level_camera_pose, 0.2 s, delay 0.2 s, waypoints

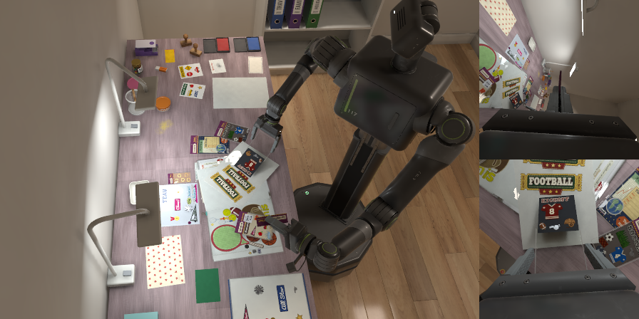R 183 1519 1121, -20 95 -26, -78 1 62, 101. L 158 1204 588, -75 20 63, -18 -98 10, 2. Camera 1596, 4 83 56, 100 -5 0
R546880530480595474422501562101 L539801397425520563482402510002

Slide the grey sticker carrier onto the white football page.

R552884538469586460422501562095 L539801397425520563483402510000
